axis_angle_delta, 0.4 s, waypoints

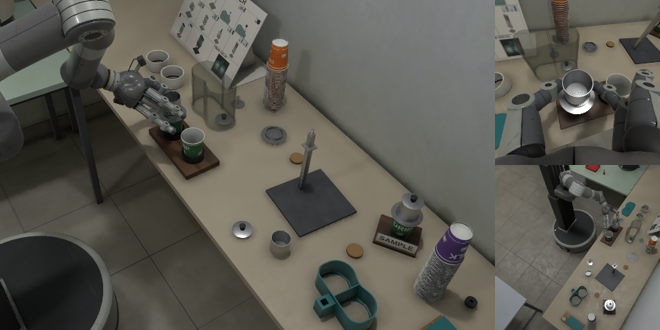R 593 -34 166, 80 -27 -53, -32 -95 1, 49, tips 0 -38 176, 30 109 170, 0 35 178, -30 108 170. Base. Camera 2 -1152 1217, 44 53 -73, 81 -58 6

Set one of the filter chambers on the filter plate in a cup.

position: 0.0 0.0 -1.0; rotation: 0.35 0.21 -0.91 0.1; gripper: 3.5; thumb: 0.0 0.5 -0.1; index: 0.0 0.6 -0.5; middle: 0.0 -0.7 -0.2; ring: 0.0 0.0 0.0
